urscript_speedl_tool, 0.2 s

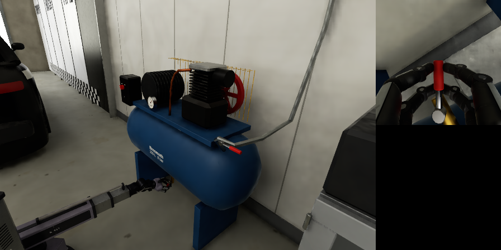R -122 1055 1265, 67 46 58, -38 -47 80, 11, tips 19 -13 146, 18 14 146, -18 7 144, -18 -7 144. Camera 1280, 1 40 92, 100 -2 0

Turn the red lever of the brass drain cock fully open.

speedl(in_tool([-0.005, -0.031, 0.006, 0.36, -0.11, -0.56]), a=5)
rq_move(255)
set_thumb([0.000, 0.000, 0.000])
set_index([0.000, 0.000, 0.000])
set_middle([0.000, 0.000, 0.000])
set_ring([0.000, 0.000, 0.000])
